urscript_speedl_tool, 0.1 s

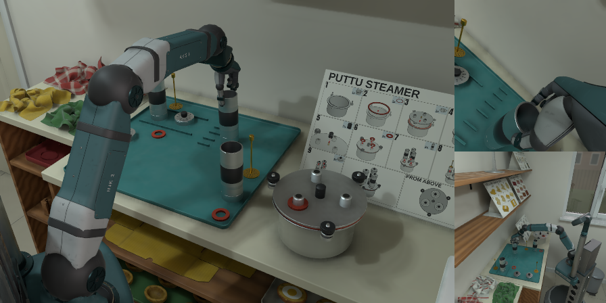R -9 623 1213, 0 100 0, 46 0 89, 33, tips 15 13 124, 15 78 125, 6 44 63. Base. Camera 781, -1 56 83, 100 2 0

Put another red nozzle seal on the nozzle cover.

speedl(in_tool([-0.046, 0.021, 0.047, 0.02, 0.01, 0.05]), a=5)
rq_move(207)
set_thumb([0.000, 0.000, 0.000])
set_index([0.000, 0.000, 0.000])
set_middle([0.000, 0.000, 0.000])
set_base([0.000, 0.000, 0.00])
